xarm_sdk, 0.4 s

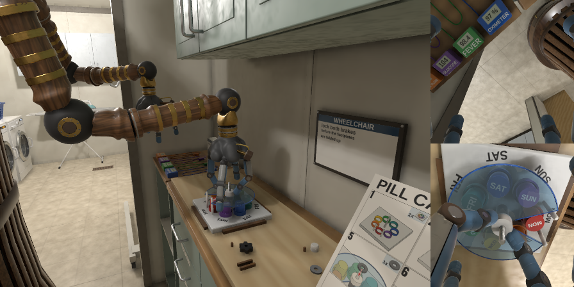R 611 -202 96, 1 0 -100, -74 67 -1, 24, tips 0 -22 178, 116 0 177, -1 21 178, -116 0 177. L 483 293 200, 0 0 -100, 0 -100 0, 195, tips 0 110 179, 110 0 179, 0 -110 179, -110 0 179. Base. Camera 242 -894 457, 41 88 -25, 90 -43 -3
right.set_servo_cartesian([611.4, -201.6, 96.2, -179.5, 0.1, -132.2])
right.set_gripper_position(104)
right.move_thumb(0.0, -22.1, 177.9)
right.move_index(116.4, 0.0, 177.2)
right.move_middle(-0.5, 21.4, 178.0)
right.move_ring(-115.5, 0.0, 177.0)
left.set_servo_cartesian([482.8, 293.1, 200.2, 180.0, 0.1, 0.0])
left.set_gripper_position(850)
left.move_thumb(0.0, 109.7, 178.8)
left.move_index(109.8, 0.0, 178.8)
left.move_middle(0.0, -109.8, 178.8)
left.move_ring(-109.8, 0.0, 178.8)
base.move(0.0, 0.0, 0.0)

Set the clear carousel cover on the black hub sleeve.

right.set_servo_cartesian([610.7, -203.4, 106.2, -179.5, 0.2, -132.2])
right.set_gripper_position(128)
right.move_thumb(0.0, -25.6, 177.6)
right.move_index(116.0, 0.0, 177.3)
right.move_middle(-0.3, 23.7, 178.1)
right.move_ring(-115.4, 0.0, 177.0)
left.set_servo_cartesian([483.0, 293.1, 200.1, 180.1, 0.1, 0.0])
base.move(-0.1, -0.1, 0.0)
